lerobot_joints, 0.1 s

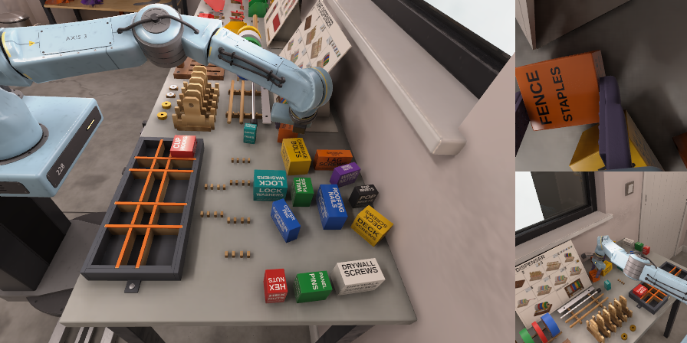R joints -18 79 -59 46 58 98 47, 784 92 55, 11 45 -88, 97 -24 0, 54. Torso joints 517. Base. Camera 630 -509 510, 5 69 -73, 100 -2 6
{"j1.pos": -17.8, "j2.pos": 79.5, "j3.pos": -59.2, "j4.pos": 46.0, "j5.pos": 58.3, "j6.pos": 97.9, "j7.pos": 47.0, "grip.pos": 75, "t1.pos": 516.7, "forward.pos": 0.0, "left.pos": 0.0, "turn_left.pos": 0.0}

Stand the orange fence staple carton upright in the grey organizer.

{"j1.pos": -17.7, "j2.pos": 77.0, "j3.pos": -59.3, "j4.pos": 45.9, "j5.pos": 55.7, "j6.pos": 100.3, "j7.pos": 47.2, "grip.pos": 56, "t1.pos": 516.8, "forward.pos": 0.0, "left.pos": 0.0, "turn_left.pos": 0.0}
